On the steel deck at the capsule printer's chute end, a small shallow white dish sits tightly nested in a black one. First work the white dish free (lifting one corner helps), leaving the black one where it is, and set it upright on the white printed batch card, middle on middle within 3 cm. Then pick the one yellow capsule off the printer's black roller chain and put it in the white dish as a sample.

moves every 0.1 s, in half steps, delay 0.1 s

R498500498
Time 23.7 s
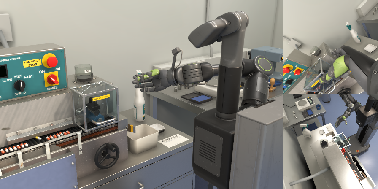C520 R496582531402513483487530595084t516498613i525600610m507602614r489602610l471598591e613578544

Ri499500500m500499500
Ri497500500m499483499r499492502l500498501
Ri494500500m499459487r498467499l501481506
Ri494500499m499451466r499446480l502457498
Ri495500499m500466462r500454457l503449477
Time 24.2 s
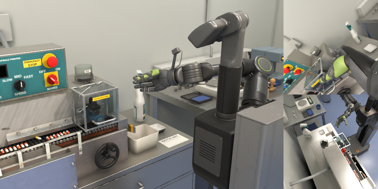C520 R496582531402513483487530595073t516498613i521600610m506574609r487582612l471587595e613578544

Rr501476456l503464464
Rm501497487r501496471
Rm501498494l500500485
Rm500499495r500500496l500501494
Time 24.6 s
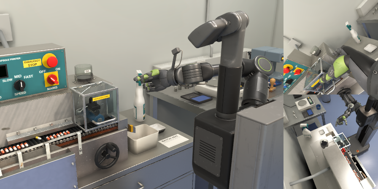C520 R496582531402513483487530595061t516498613i517600609m506550575r488546566l474543562e613578544

R504508513499506492500m500500497r500500498
R515524533499514482500l500500498
R523538550498522473500
R526544556498524471500
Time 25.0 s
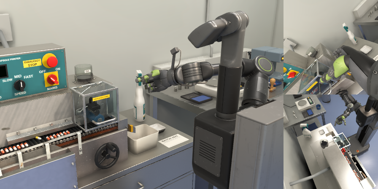C520 R498585535403520488495531595061t516498613i517600609m506550571r488546564l474544558e614578544

R524544558497524469500
R522544558497524469500
R522544558497524469500
R524544556498526471500
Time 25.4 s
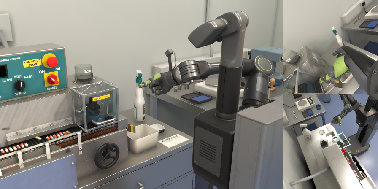C520 R503595547408539503516532593061t516498613i517600609m506550571r488546563l474544558e614578544

R524544556498526471500
R522544556496524471500
R520544556497524469500
R522544556497524469500
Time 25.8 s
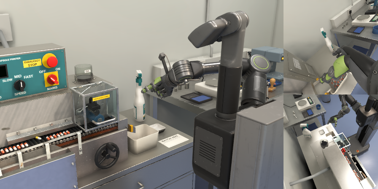C520 R508604559418556516537529588061t516498613i517600609m506550571r488546563l474544558e611577544

R522542556498524469500
R522544556498524471500
R522544558498526471500
R520544558496526471500
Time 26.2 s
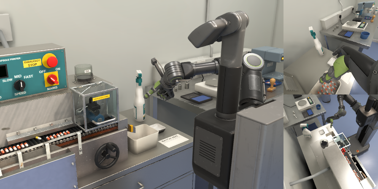C520 R513613571435571527556521580061t516498613i517600609m506550571r488546563l474544558e606576545

R522544558497524469500
R522546556497524469500
R520554556498524471500
R516566557498522473500
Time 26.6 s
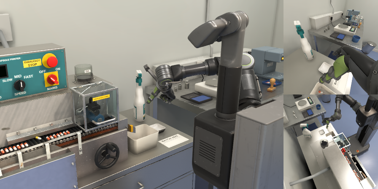C520 R518622583455583534571510569061t516498613i517600609m506550571r488546563l474544558e598575546

R509582550499518478500
R500596538500512486500
R497578522501506494500e469534518
R499542508500502498500
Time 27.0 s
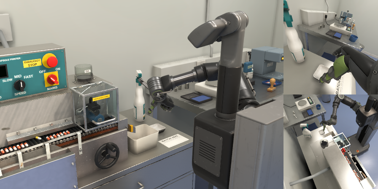C520 R520639592471588537579501561061t516498613i517600609m506550571r488546563l474544558e588579549

hold
hold
hold
hold
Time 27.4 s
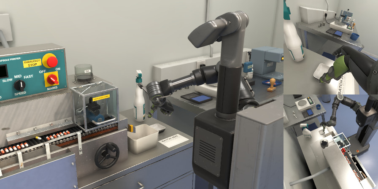C520 R520642593471588537580501561061t516498613i517600609m506550571r488546563l474544558e587582550

hold
R499498496
R497496495
hold
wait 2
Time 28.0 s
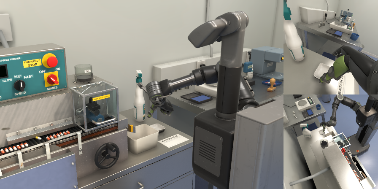C520 R520642592471588537580501561061t516498613i517600609m506550571r488546563l474544558e586582550

R495528503
R493558509
R490572511
R491562509
